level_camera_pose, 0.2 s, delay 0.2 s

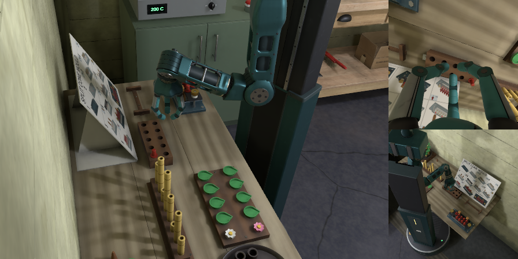R -42 800 1034, 0 100 1, 11 1 -99, 20, tips 0 -19 152, 16 9 153, -16 9 153. Base. Camera 1741, 4 64 77, 100 -6 0
R490700508500600501511501401020t500500500i500500500m500500500 B500500500

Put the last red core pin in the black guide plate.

R483701489500600500539500408020
